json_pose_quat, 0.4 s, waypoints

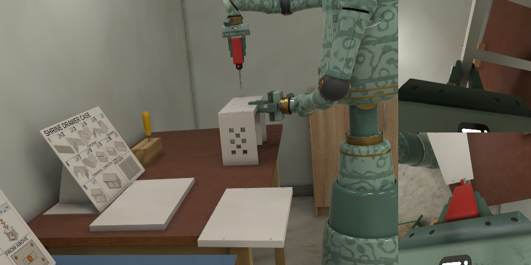R 444 -307 1189, 0 -1 -100, 100 -7 0, 42. L 393 -100 991, 95 -31 0, 0 1 -100, 17. Base. Camera 302 1728 1297, 16 -96 -21, -98 -14 -11
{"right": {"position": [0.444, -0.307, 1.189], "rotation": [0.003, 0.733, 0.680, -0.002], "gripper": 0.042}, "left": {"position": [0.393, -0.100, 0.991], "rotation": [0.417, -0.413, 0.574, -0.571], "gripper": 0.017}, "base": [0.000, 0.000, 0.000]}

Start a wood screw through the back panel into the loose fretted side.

{"right": {"position": [0.445, -0.308, 1.179], "rotation": [0.002, 0.733, 0.680, -0.001], "gripper": 0.032}, "left": {"position": [0.393, -0.099, 0.980], "rotation": [0.421, -0.413, 0.587, -0.555], "gripper": 0.000}}
